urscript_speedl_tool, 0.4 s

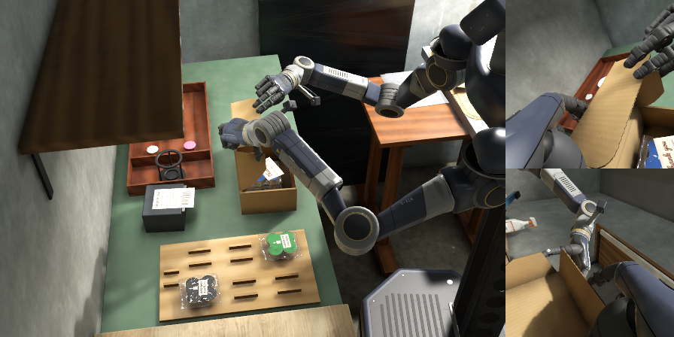R -32 1014 1314, -77 36 -53, 10 -74 -66, 96, tips 15 -17 120, 23 98 126, 6 107 125, -10 41 66, -21 39 60. L -72 1026 1176, -3 96 28, 74 21 -64, 96, tips 16 8 122, 24 -106 124, 6 -106 125, -10 -40 66, -21 -39 60. Base. Camera 1250, -3 69 73, 100 4 0

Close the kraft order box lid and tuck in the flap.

speedl(in_tool([0.012, -0.006, -0.009, -0.03, -0.02, -0.04]), a=5) # right
rq_move(0) # right
set_thumb([0.000, 0.000, 0.000]) # right
set_index([0.000, -0.005, 0.001]) # right
set_middle([0.000, 0.000, 0.000]) # right
set_ring([0.000, 0.000, 0.000]) # right
set_little([0.000, 0.000, 0.000]) # right
speedl(in_tool([0.011, 0.006, 0.008, 0.06, 0.02, 0.21]), a=5) # left
rq_move(0) # left
set_thumb([0.000, 0.000, 0.000]) # left
set_index([0.000, 0.000, 0.000]) # left
set_middle([0.000, 0.000, 0.000]) # left
set_ring([0.000, 0.000, 0.000]) # left
set_little([0.000, 0.000, 0.000]) # left
set_base([0.000, 0.000, 0.000])
